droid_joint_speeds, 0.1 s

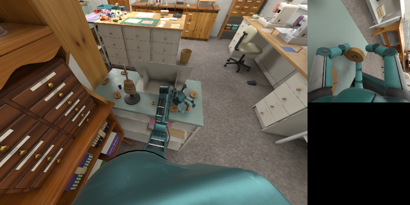R joints 36 31 94 -29 -90 132, 368 -419 836, -55 -58 -61, -84 38 40, 48, tips 0 -34 152, 25 14 151, -30 17 152. Torso joints 525. Base. Head -24 52. Camera 99 -30 1413, 56 -25 -79, -41 -91 0

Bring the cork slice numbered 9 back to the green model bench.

[0.47, 0.14, 0.22, 1.02, -0.37, 0.09, 0.77, 0.000, 0.000, 0.000, 0.000, 0.000, 0.000, 0.000, 0.000, 0.000, 0.000, 0.000, 0.000, 0.00, 0.00, 0.00]
